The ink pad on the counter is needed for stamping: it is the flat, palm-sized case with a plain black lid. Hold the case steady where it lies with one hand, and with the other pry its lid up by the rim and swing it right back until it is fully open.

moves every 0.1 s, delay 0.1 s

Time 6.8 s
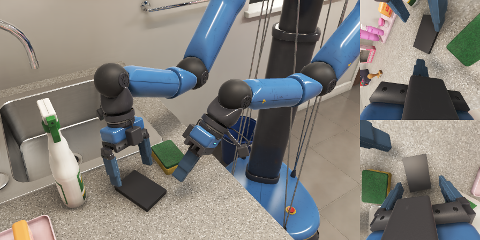C537 R472639380515595473439487422094e509611456 L498637374444573460533563570000e596608442

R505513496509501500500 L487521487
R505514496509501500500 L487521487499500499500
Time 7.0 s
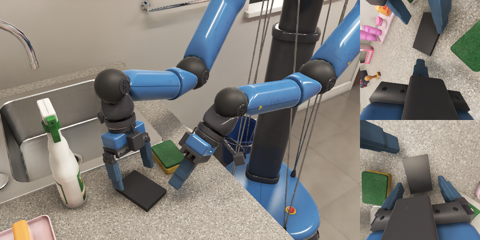C537 R472642380514597479439492421086e509610454 L495642372444573460533563570000e595605440

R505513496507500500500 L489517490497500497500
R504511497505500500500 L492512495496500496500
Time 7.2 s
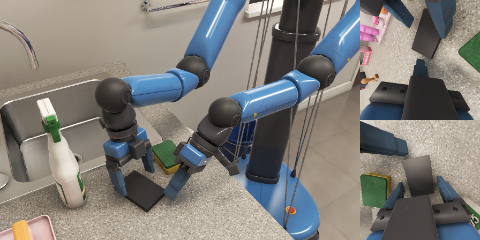C537 R474645379514598486439497421086e509608451 L493646369446573459534563569000e592601438

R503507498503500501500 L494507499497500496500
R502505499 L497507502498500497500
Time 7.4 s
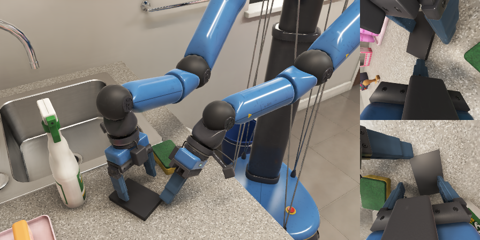C537 R474647378514598489439500421086e509606450 L491647367447573457536565567000e588596437

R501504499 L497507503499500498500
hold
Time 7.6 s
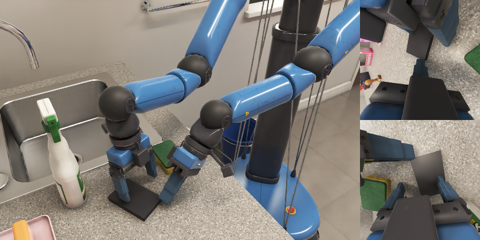C537 R475647378513599489439499421086e510606449 L490647367448573456536566566000e587594436

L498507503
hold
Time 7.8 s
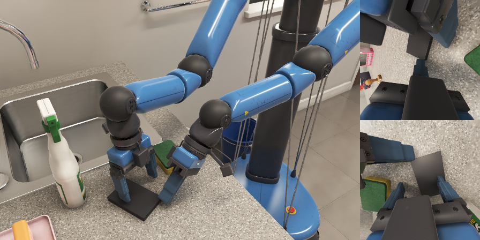C537 R475647378513599489439499421086e510606449 L490647368449573455536566566000e586593436

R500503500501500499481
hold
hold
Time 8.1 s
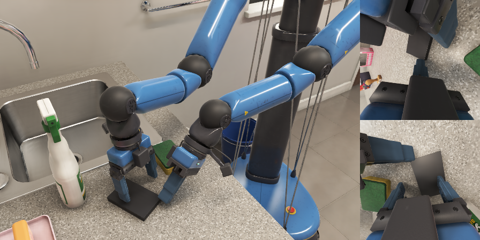C537 R475647378513599489438499421086e510606449 L490647368449573455536566566000e586594437

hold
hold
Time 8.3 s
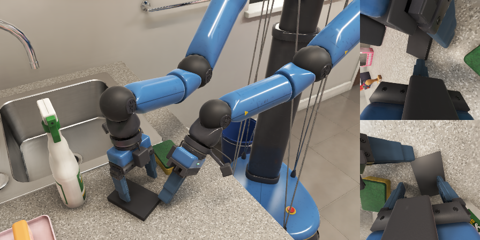C537 R475647378513599489438499421076e510606449 L490647368449573455536566566000e586594437

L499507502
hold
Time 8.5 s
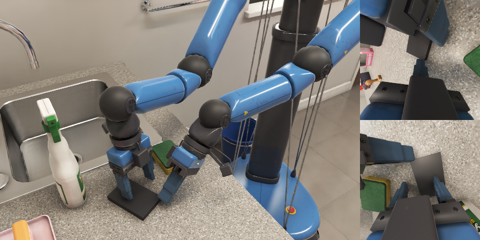C537 R475647378513599489438499421067e510606449 L490647368449573455536566566000e586594437

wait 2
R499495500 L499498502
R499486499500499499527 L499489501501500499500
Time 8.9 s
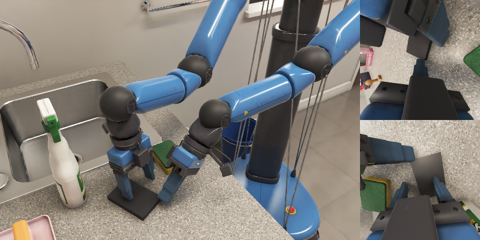C537 R475647378513599489438499421067e510606449 L490647368448573455536566566000e586594437

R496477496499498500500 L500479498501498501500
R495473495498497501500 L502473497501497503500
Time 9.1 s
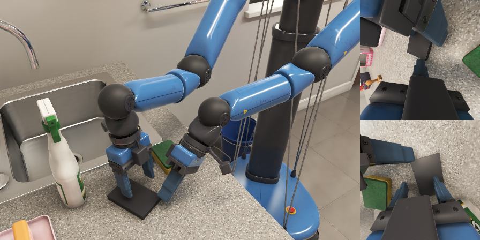C537 R475645378513599489439500421067e510606449 L489645368449574456537565567000e587594437

R494474493498497502500 L504475496501496504500
R493480492498496502500 L504479495501496505500
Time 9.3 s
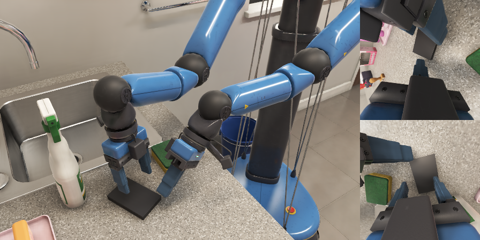C537 R473640377513598489440499420067e508603447 L489641367449574456535565568000e587595437

R493487492498497501500 L502486495501497504500
R494493494499498500500 L501492496501497503500
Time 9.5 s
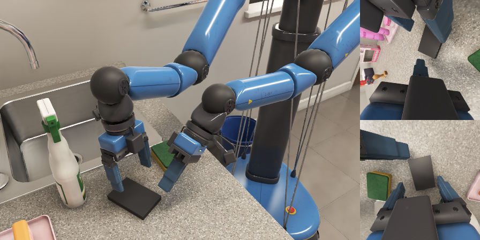C537 R472634374512598487443496418092e507601445 L491635366447572454529566569000e588596437

R497497497
hold
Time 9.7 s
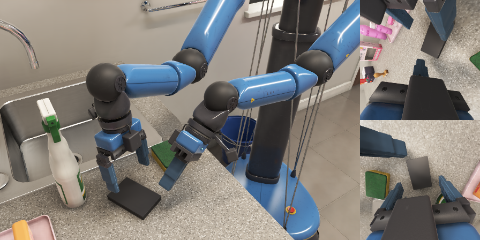C537 R471633373512598486444495417094e506599444 L491633365447571454526566571000e589597437

hold
hold
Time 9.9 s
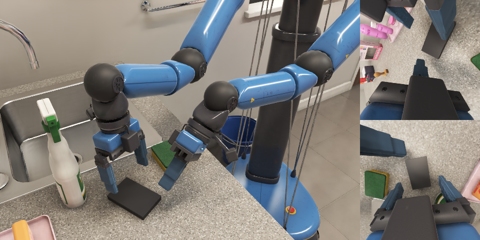C537 R470632373512598486445495417094e506598444 L491633365447571454526566571000e589597437

hold
hold
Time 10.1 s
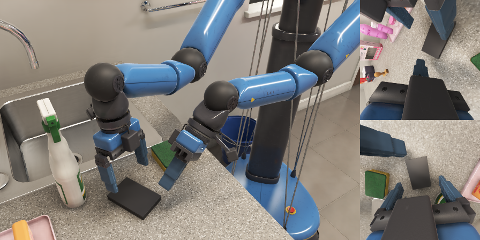C537 R470632373512598486445495417094e506598444 L491633365446571453525566571000e589597437

R500505500e501507501 L500505500e500505500
R500513501e501515501 L500513500e500513500
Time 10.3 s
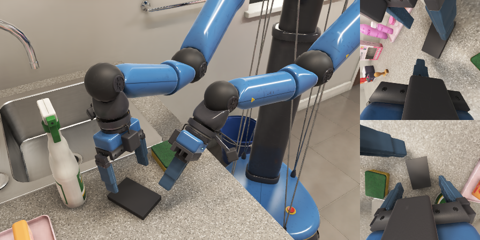C537 R471632373512598486445495417094e506598444 L491633365446571453525566571000e589597437

R500520500e501520501 L500520500e500519500
R500522500e501522500 L500522500e500520500
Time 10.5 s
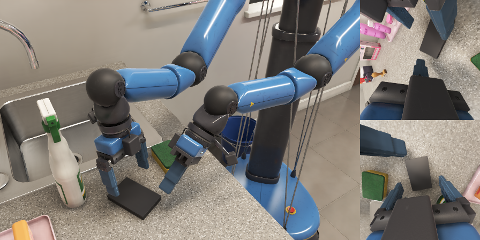C537 R471636373512598486445495417094e506601444 L491637365447571453526566571000e589600437

R500520500e501521500 L500520500e500520500
R500514500e500518500 L500515500e500517500
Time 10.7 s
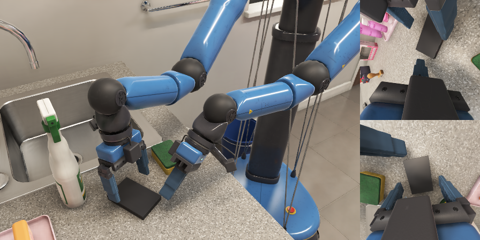C537 R471642373512598486445495417094e506606444 L491642365447571454526566571000e589604437

R500506500
hold
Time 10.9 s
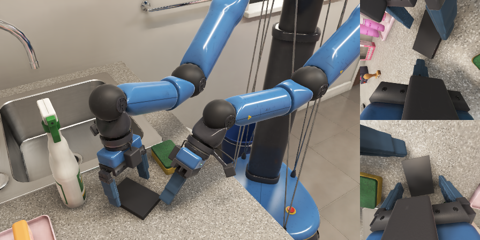C537 R470644373512598486445495417094e506610444 L491645365447571454526566571000e589608437

hold
hold
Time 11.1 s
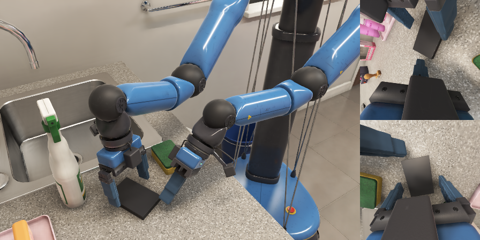C537 R470644373512598486445495417094e506610444 L491644365446570453525566571000e589609437

hold
R501503500502500500492 L497506497499500498500
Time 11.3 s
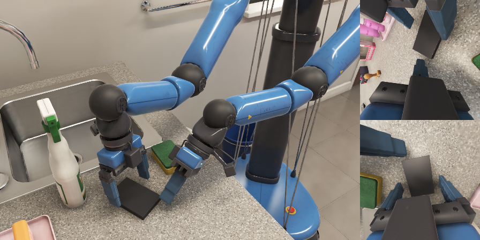C537 R470644373512598486445495417094e506610444 L491644365446570453525566571000e589608437

R502507499505500500500 L494510494498500496500
R502508499504499500500 L494508495497500496500
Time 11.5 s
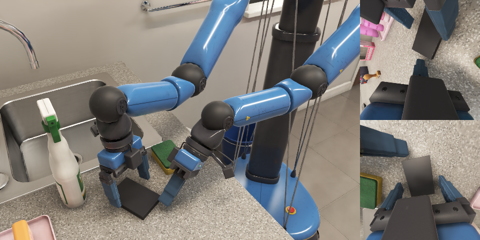C537 R471645373512599489445497417094e506610444 L490646364448571453527566570000e588607436

R501507499503499501500 L495507498497500496500
R501505499 L496504501498500497500
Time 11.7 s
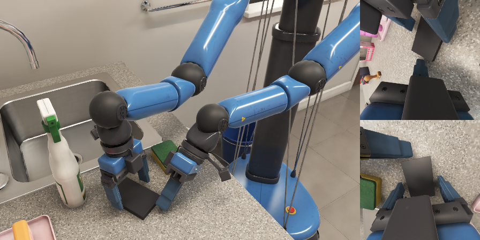C537 R471647372512599492445500416086e506609443 L489648363450572451529567569000e586603435

R501502500 L496500502
R501501501 L498500502
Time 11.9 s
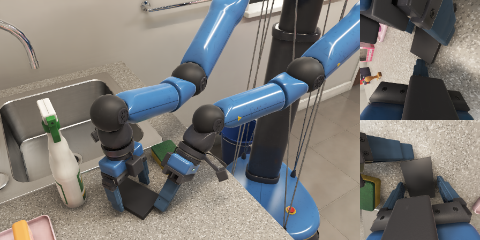C537 R471648372511599493446500416086e506608442 L488649363452572450530567568000e584601435

R501500500
hold
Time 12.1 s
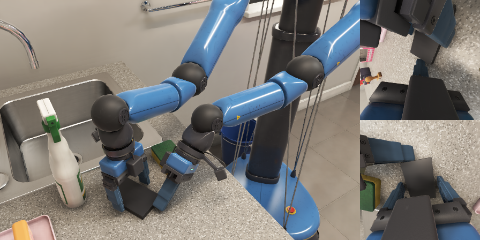C537 R471648372511599493445500416086e506609442 L487649364452572450530567568000e583600435

R500500500500500500481
hold
hold
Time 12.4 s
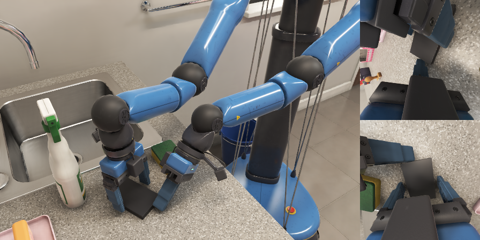C537 R471648372511599493445500416086e507609442 L487649364452572450530567568000e583600435

hold
hold
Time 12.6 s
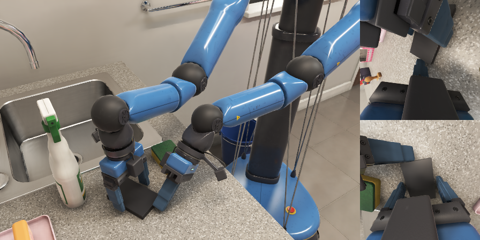C537 R471648372511599493445500416082e507609442 L487649363452572450530567568000e583600435

hold
hold
R500499500500500500495
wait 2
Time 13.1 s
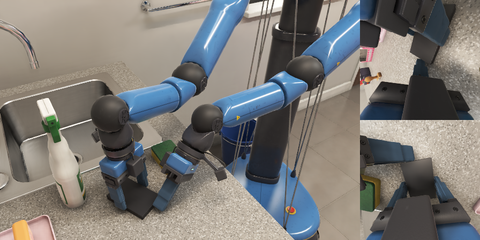C537 R471648372511599493445500416071e507608442 L487649363452572450530567568000e583600435

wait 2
R501499500 L500499501
R501499500502500498500
R501498500505500496500
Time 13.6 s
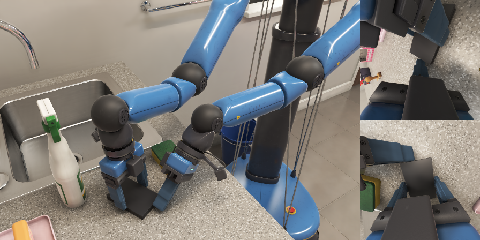C537 R471648372511599493445500416071e507608442 L487649364452572450530567568000e583600435

R500497499507500495500 L499500501
R500497499508500494500
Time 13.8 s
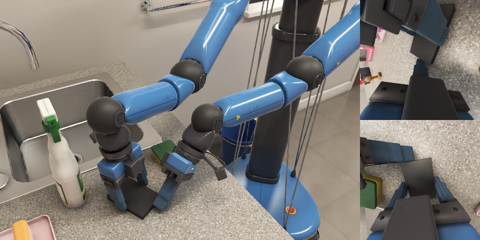C537 R471648372515599498446507416071e505605440 L487649364452572450530567568000e583600435

R500497499509501494500
R501498500508501495500
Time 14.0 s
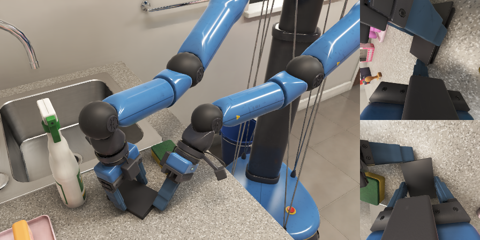C537 R471647372520598505446515417071e503599437 L487649364452572450530567568000e583600435

R501499500504500497500 L503498501501500501500
L506496502501500502500
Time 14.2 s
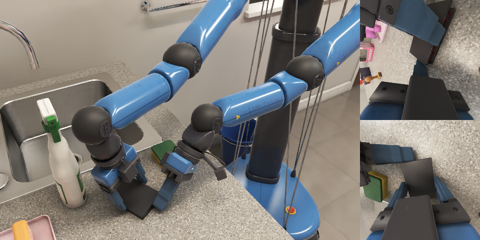C537 R471647372522597509446520418071e501590434 L487649364452572450530567568000e583600435

L505496504502500503500
L504497506502500503500
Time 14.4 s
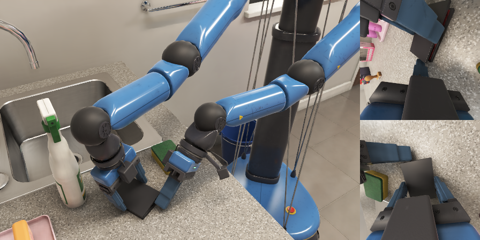C537 R471646372523597510447522418071e501589433 L488648364451572451529567568000e585603436

L501498506501500502500
R500500500500500500510 L499501505501500501500
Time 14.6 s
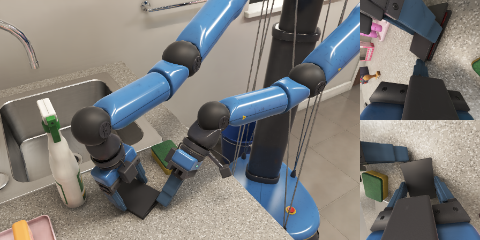C537 R471647372523597510447521418071e501589433 L489647366449571452527567569000e587606437

R500500500500500499509 L499505503
L499506502
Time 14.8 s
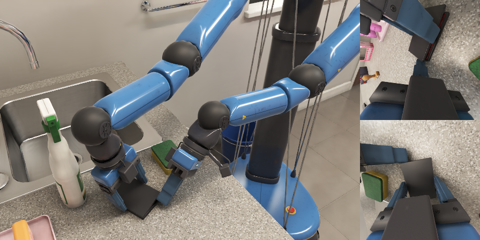C537 R471647372523597510447521418071e501589433 L489648367448571452527566570000e587607437

L500504501
R500500500500500500500
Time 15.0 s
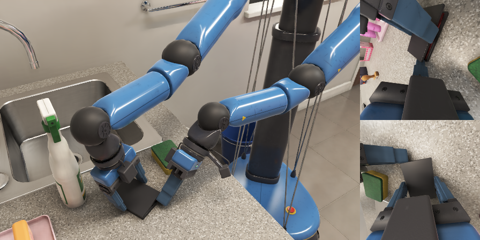C537 R471647372523597510447522418074e501588433 L489648367448571452527567570000e587607438

R500500500
hold
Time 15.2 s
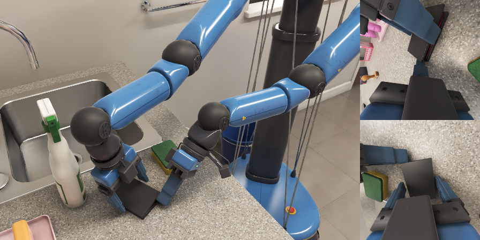C537 R471647372523597510447522418080e501588433 L489648367448571452526567570000e587607438

hold
hold
R499501500495500503500 L500504500
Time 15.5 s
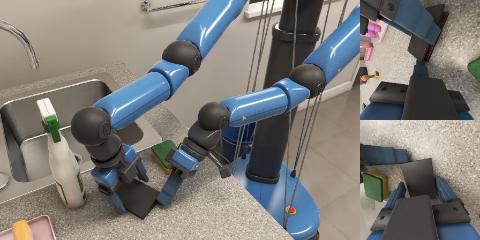C537 R472647372523597510447522418080e501588433 L489648367448571452526567570000e587607438

R499501500491500505500
R499502502489501505500
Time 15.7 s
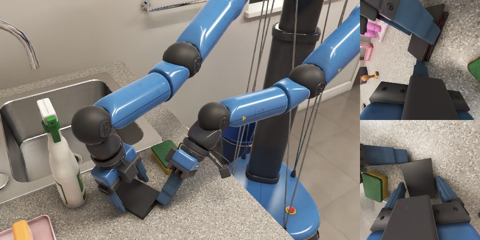C537 R471646372523597509447520418080e502593435 L489648367448571452526567570000e587607438

R499501500487501505500
R499501500487500505500
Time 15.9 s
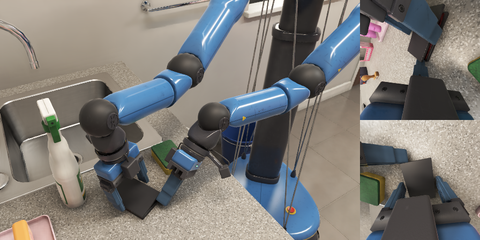C537 R471647372517598499445509417080e504602439 L489648367448571452526567570000e587607438

R499500499487499505500
R499499499487499505500
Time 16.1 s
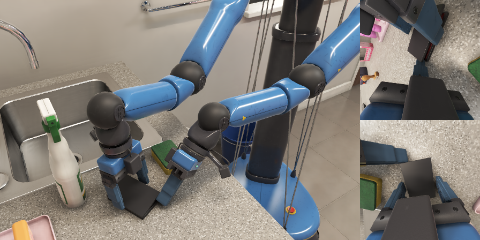C537 R471647372513598489445498417080e506609443 L489648367448571452526567570000e587607438

R498497499487500505500
R497491498487500505500
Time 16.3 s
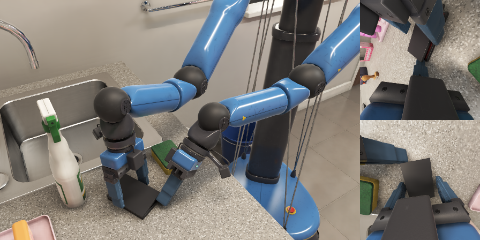C537 R471646372510597479446487417080e508615447 L489648367448571452526567570000e587607438

R497485496487499505500
R496482494492499503500
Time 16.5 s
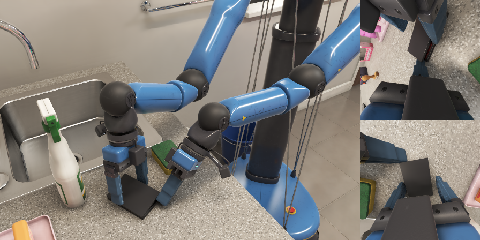C537 R470644371506595469447476419080e509619451 L489648367448571452526567570000e587607438

R495482492497500501488
R492481488498500501500
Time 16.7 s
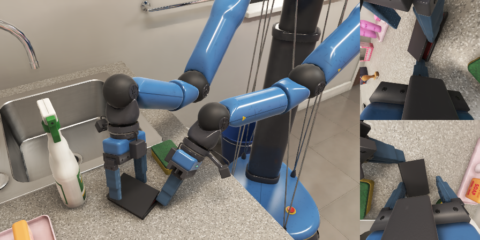C537 R470640370504592462448469420080e509620452 L489648367448571452526567570000e587607438

R489480484497500502476
R489484479496502503500
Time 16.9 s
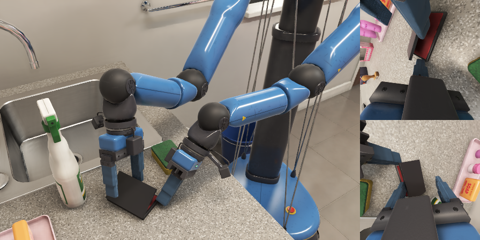C537 R468636368503592461448468421071e508617450 L489648367448571452526567570000e587607438

R490490475496504504489
R492497474496505505500
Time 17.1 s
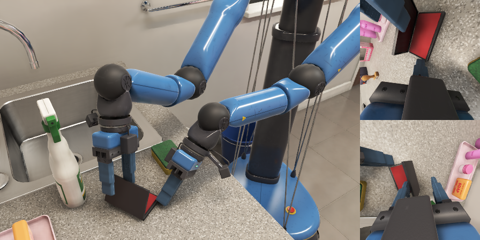C537 R466633365502591459448465422056e506614447 L489648367448571452526567570000e587607438

R492505474496505505488
R494514476496505505500
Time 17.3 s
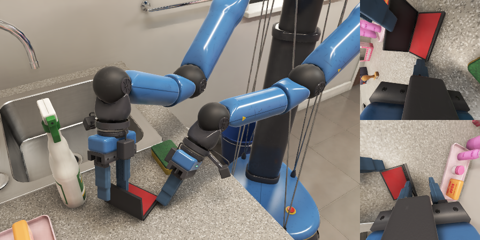C537 R464631358496589455447460425046e507611445 L489648367448571452526567570000e587607438

R496518479496505505500
R498521483497506503500
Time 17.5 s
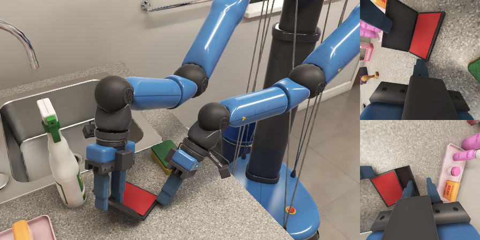C537 R462634352491588453445456429034e508610443 L489648367448571452526567570000e587607438

R500521486499505502500
R500518491500503501500
